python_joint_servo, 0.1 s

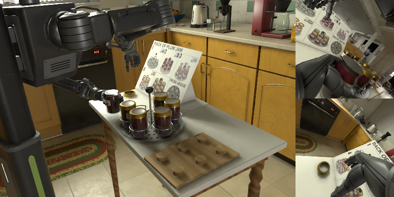R joints 94 15 -110 98 55 -54 72, 524 58 178, -2 -1 -100, 89 45 -2, 81, tips 13 -8 104, 18 86 105, 3 86 106, -11 86 102, -24 86 87. L joints 22 45 -72 102 -18 22 133, 330 -12 79, -41 -89 -18, -91 42 -2, 54, tips 12 -4 104, 17 -70 105, 3 -71 105, -12 -73 102, -24 -75 91. Torso joints 729. Base. Camera -354 -848 532, 68 62 -39, 65 -75 -7
right.servo_j([1.643, 0.264, -1.917, 1.702, 0.962, -0.946, 1.261])
right.gripper.move(0.081)
right.move_thumb(0.013, -0.008, 0.104)
right.move_index(0.018, 0.086, 0.105)
right.move_middle(0.003, 0.086, 0.106)
right.move_ring(-0.011, 0.086, 0.102)
right.move_little(-0.024, 0.086, 0.087)
left.servo_j([0.385, 0.783, -1.259, 1.784, -0.310, 0.377, 2.316])
left.gripper.move(0.054)
left.move_thumb(0.012, -0.004, 0.104)
left.move_index(0.017, -0.070, 0.105)
left.move_middle(0.003, -0.071, 0.105)
left.move_ring(-0.012, -0.073, 0.102)
left.move_little(-0.024, -0.075, 0.091)
torso.move(0.729)
base.move(0.000, 0.000, 0.000)

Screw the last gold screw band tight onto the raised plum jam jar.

right.servo_j([1.481, 0.061, -1.963, 1.343, 0.955, -0.737, 1.074])
right.gripper.move(0.080)
right.move_middle(0.003, 0.086, 0.105)
right.move_ring(-0.011, 0.087, 0.102)
right.move_little(-0.024, 0.085, 0.088)
left.servo_j([0.377, 0.784, -1.257, 1.785, -0.310, 0.379, 2.311])
left.gripper.move(0.039)
left.move_thumb(0.014, -0.047, 0.094)
left.move_index(0.017, -0.043, 0.099)
left.move_middle(0.003, -0.056, 0.102)
left.move_ring(-0.011, -0.065, 0.101)
left.move_little(-0.023, -0.071, 0.092)
